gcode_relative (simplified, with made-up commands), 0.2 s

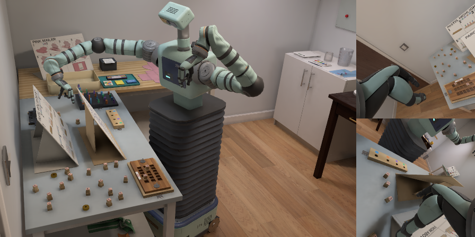R 527 -394 153, 12 0 -99, -38 92 -4, 60, tips 13 -11 103, 13 88 104, 5 37 62. L 400 400 472, 0 0 -100, -100 0 0, 10, tips 13 -23 105, 13 -56 106, 6 -36 62. Base. Camera 1321 1347 970, -62 -65 -44, -74 67 5

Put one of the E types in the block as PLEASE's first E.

T1 G91 G1 X-0.9 Y6.2 Z-0.4 A0.0 B4.7 C-6.4 S60.2
T2 G91 G1 X0.3 Y0.1 Z0.1 A0.0 B0.0 C0.0 S10.6
